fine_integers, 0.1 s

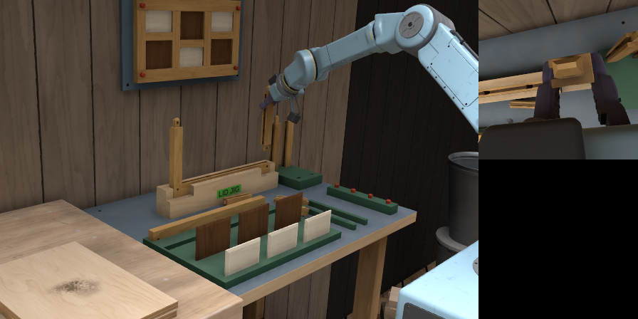R 833 -158 230, 76 1 -65, 1 -100 0, 25. Base. Camera -202 987 511, 67 -68 -28, -70 -71 5
83272,-15757,22996,-28449,-120,-13212,2505,0,0,0

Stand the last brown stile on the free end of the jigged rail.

83231,-15842,22396,-28455,-117,-13237,0,2,23,0
